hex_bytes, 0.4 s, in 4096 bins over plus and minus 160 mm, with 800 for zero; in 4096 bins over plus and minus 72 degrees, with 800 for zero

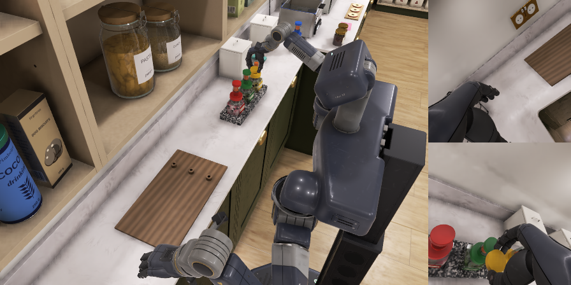R 186 821 1385, 0 100 -1, -64 0 77, 35, tips 15 21 124, 24 71 125, 6 71 125, -10 43 56, -22 42 51. L -102 787 387, 0 100 0, 90 0 -44, 96, tips 15 12 123, 21 -106 124, 4 -106 125, -13 -107 122, -28 -104 102. Base. Camera 1047, 0 68 73, 100 0 0

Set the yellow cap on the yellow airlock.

489AEC7558017FF8C0C8C8008008008008008008008008008008008008008008008058027FE800800800000800800800800800800800800800800800800800800800800800800
